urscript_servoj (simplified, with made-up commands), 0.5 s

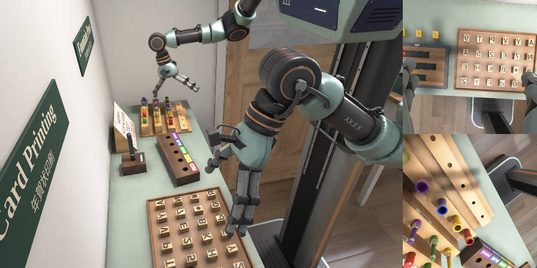R joints 1 40 80 48 -99 -155, 353 -464 119, -25 15 -96, -82 50 29, 126, tips 0 -101 126, 12 102 129, -12 102 129. L joints -11 15 136 13 -103 101, 401 267 268, 37 0 -93, 0 -100 0, 126, tips 0 75 145, 12 -74 147, -12 -74 147. Torso joints 914. Base. Camera 527 576 625, -22 -80 -56, -96 27 0
right: servoj([0.0200, 0.7053, 1.3975, 0.8310, -1.7279, -2.7076])
right: rq_move(0)
right: set_thumb([0.000, -0.101, 0.126])
right: set_index([0.012, 0.102, 0.129])
right: set_middle([-0.012, 0.102, 0.129])
left: servoj([-0.1881, 0.2543, 2.3792, 0.2217, -1.7896, 1.7574])
left: rq_move(0)
left: set_thumb([0.000, 0.075, 0.145])
left: set_index([0.012, -0.074, 0.147])
left: set_middle([-0.012, -0.074, 0.147])
set_torso([0.914])
set_base([0.000, 0.000, 0.0000])

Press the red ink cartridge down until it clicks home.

right: servoj([0.0051, 0.7223, 1.4775, 0.8645, -1.7749, -2.6486])
right: set_thumb([0.000, -0.102, 0.126])
right: set_middle([-0.012, 0.103, 0.129])
left: servoj([-0.1889, 0.2542, 2.3820, 0.2213, -1.7910, 1.7578])
set_base([0.000, 0.000, 0.0002])
